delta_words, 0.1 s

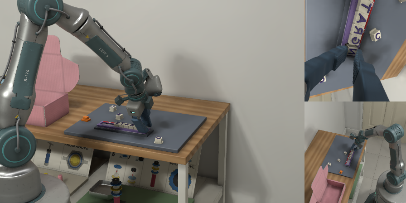R -34 691 1661, 18 90 40, 36 -44 82, 19. Base. Camera 739, -1 34 94, 100 2 0

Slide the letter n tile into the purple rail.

R left 2 away 1 tipaway 0 close 2 B500500500
